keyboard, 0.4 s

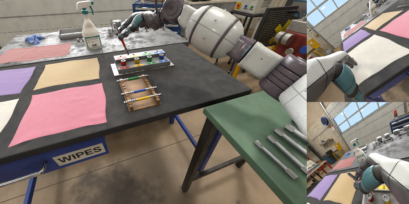R -144 194 678, -81 51 -30, -34 0 94, 4, tips 21 45 153, 30 68 155, 6 70 154. L -677 341 144, 0 100 0, 30 0 -96, 119, tips 21 13 152, 30 -130 154, 6 -130 154. Base. Head -17 41. Camera 1233, 0 66 75, 100 0 0

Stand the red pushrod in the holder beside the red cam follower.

R> a14 r6 w36 k4 j13 x4
